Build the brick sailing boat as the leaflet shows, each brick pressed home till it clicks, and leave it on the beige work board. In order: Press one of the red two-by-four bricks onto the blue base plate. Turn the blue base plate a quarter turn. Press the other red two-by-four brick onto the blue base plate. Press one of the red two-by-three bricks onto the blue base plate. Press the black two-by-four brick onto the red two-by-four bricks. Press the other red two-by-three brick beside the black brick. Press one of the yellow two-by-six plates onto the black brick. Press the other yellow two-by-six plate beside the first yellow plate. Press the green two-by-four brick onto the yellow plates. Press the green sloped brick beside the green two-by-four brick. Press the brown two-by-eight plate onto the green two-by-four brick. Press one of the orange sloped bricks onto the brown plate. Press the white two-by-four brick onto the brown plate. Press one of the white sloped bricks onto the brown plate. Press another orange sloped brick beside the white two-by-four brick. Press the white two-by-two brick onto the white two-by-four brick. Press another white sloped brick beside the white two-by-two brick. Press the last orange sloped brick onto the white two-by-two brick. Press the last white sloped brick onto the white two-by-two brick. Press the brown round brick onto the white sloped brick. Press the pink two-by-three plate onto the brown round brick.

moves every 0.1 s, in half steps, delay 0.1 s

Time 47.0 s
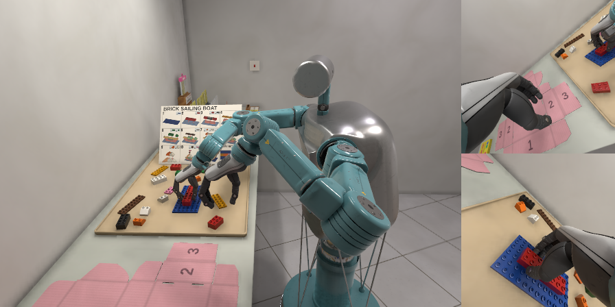C523 R452648485500600497400501507027t515525624i521566625m504567624e510596551 L491607413500600500600500507041t515481624i521426625m504425626e556589362

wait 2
R502504499t500511498i499492498m500497499
Rt500504500i500497500m500499500
Rt500499500i500501500m500501500
Rt500499500i500501500m500501500
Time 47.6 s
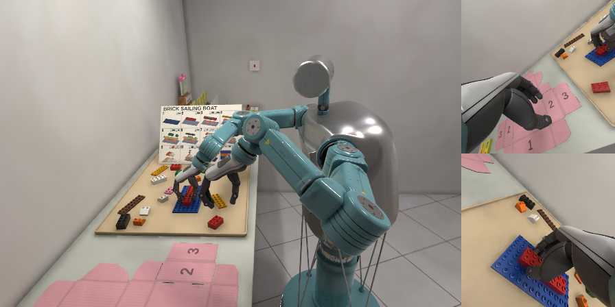C523 R452648485500600497400500507029t515524625i521567626m504568625e510597551 L491607413500600500600500507041t515481624i521426625m504425626e556589362

Rt500498500i500502500m500502500
R500502500t500498500i500502500m500503500
R500494500502500499500t500495500i500506500m500505500
R500484500t500497499i500506499
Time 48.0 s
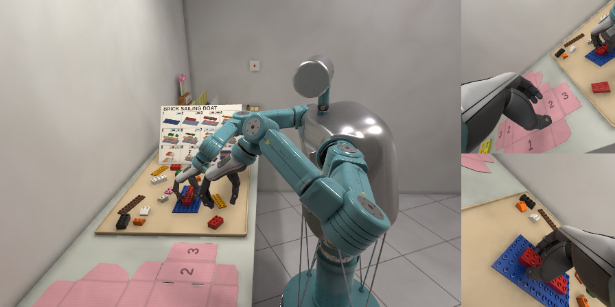C523 R452648485501600497400501507034t515521625i521570626m504571625e510597551 L491607413500600500600500507041t515481624i521426625m504425626e556589362

R503472500503500500500t500498500
R503466500506500501500t500505500i500495500m500498501
Rt500511500i500489500m500492500
R500494500t500513500i500489500m500489500
